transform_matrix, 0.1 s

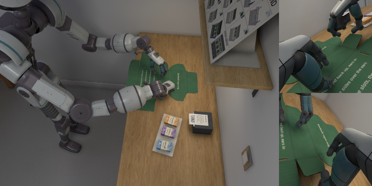R 831 131 898, 5 9 -99, 49 86 11, 26, tips 22 25 134, 25 89 135, 8 54 93. L 731 296 891, 19 -26 -95, -93 25 -25, 37, tips 20 -29 154, 30 -86 155, 6 -87 154. Base. Camera 916 -830 2220, -16 56 -81, 96 28 0
right matrix: -0.868 0.494 0.054 0.831 0.497 0.863 0.095 0.131 0.001 0.109 -0.994 0.898; gripper: 0.026; thumb: 0.022 0.025 0.134; index: 0.025 0.089 0.135; middle: 0.008 0.054 0.093
left matrix: -0.305 -0.934 0.186 0.731 -0.932 0.253 -0.260 0.296 0.196 -0.253 -0.948 0.891; gripper: 0.037; thumb: 0.020 -0.029 0.154; index: 0.030 -0.086 0.155; middle: 0.006 -0.087 0.154
base: 0.000 0.000 0.000

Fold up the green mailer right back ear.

right matrix: -0.867 0.496 0.050 0.830 0.499 0.861 0.094 0.141 0.004 0.107 -0.994 0.904; gripper: 0.022; thumb: 0.025 0.029 0.133; index: 0.025 0.089 0.134; middle: 0.008 0.054 0.094
left matrix: -0.307 -0.932 0.190 0.731 -0.930 0.252 -0.269 0.296 0.203 -0.259 -0.944 0.877; gripper: 0.050; thumb: 0.019 -0.016 0.155; middle: 0.006 -0.086 0.154
